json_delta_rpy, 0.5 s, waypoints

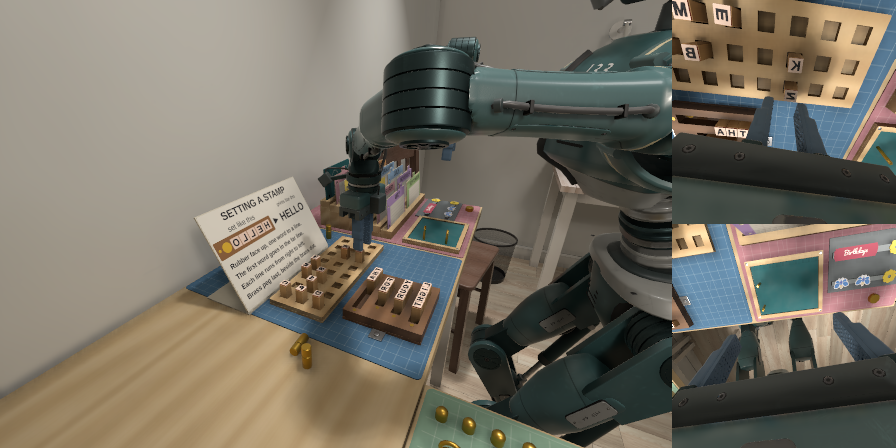R 331 -119 232, 0 0 -100, 0 -100 0, 110. L 471 114 67, -1 0 -100, -21 -98 0, 26. Base. Camera 281 717 387, 35 -84 -40, -92 -38 -1

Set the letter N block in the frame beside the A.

{"right": {"position": {"x": -0.2, "y": 0.3, "z": -0.1}}, "left": {"position": {"x": 4.2, "y": -7.1, "z": -6.0}, "rotation": {"roll": 0.0, "pitch": 0.0, "yaw": 6.5}}, "base": {"forward": -0.1, "left": 0.0, "turn_left": 0.0}}
